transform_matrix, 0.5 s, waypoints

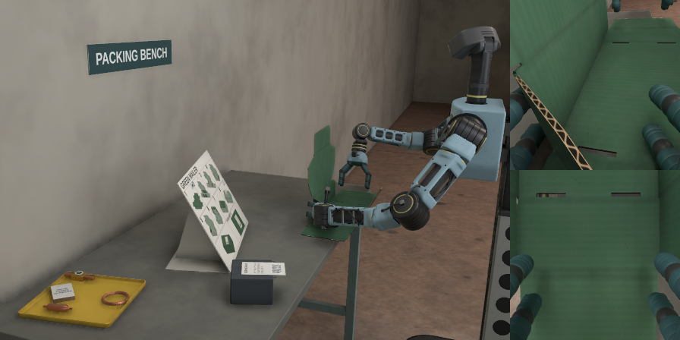R 482 -259 837, 0 40 -92, 100 -1 -1, 93, tips 19 -55 131, 19 54 132, -19 54 132, -19 -54 132. L 524 61 814, 21 -94 -26, -98 -19 -10, 83, tips 19 50 131, 19 -50 131, -19 -49 131, -19 49 131. Base. Camera 65 2002 1493, 34 -90 -26, -93 -36 2
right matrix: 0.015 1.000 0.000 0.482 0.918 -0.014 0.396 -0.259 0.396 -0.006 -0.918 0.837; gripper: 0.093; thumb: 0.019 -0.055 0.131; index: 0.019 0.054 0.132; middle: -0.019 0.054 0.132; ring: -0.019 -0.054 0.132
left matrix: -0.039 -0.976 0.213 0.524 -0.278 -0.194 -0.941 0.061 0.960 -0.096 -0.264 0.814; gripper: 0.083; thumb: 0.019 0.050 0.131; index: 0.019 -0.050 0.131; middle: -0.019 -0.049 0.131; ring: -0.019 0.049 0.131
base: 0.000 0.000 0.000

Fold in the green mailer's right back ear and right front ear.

right matrix: 0.015 1.000 0.009 0.507 0.868 -0.018 0.497 -0.241 0.497 0.001 -0.868 0.827; gripper: 0.096; thumb: 0.019 -0.056 0.131; index: 0.019 0.057 0.131; middle: -0.019 0.056 0.132; ring: -0.019 -0.057 0.132
left matrix: -0.055 -0.973 0.225 0.524 -0.288 -0.201 -0.937 0.059 0.956 -0.117 -0.269 0.805; gripper: 0.068; index: 0.019 -0.045 0.131; middle: -0.019 -0.050 0.132; ring: -0.019 0.052 0.131
